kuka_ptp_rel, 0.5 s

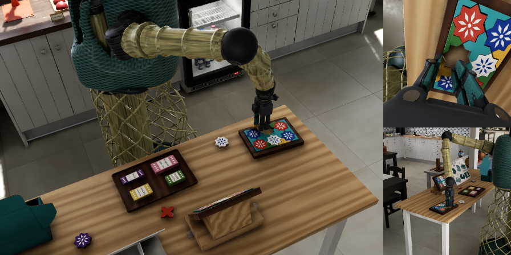R joints 109 19 35 114 -91 -39 50, 606 -77 838, -1 0 -100, 59 -81 -1, 33. Torso joints 764. Base. Camera 757 -1415 2134, -25 67 -70, 95 29 -6

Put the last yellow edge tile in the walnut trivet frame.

PTP_REL {A1 -0.70, A2 -2.89, A3 -0.94, A4 0.05, A5 -5.23, A6 -1.56, A7 6.62}
GRIP(21.0)
SET_torso({t1 1.3})
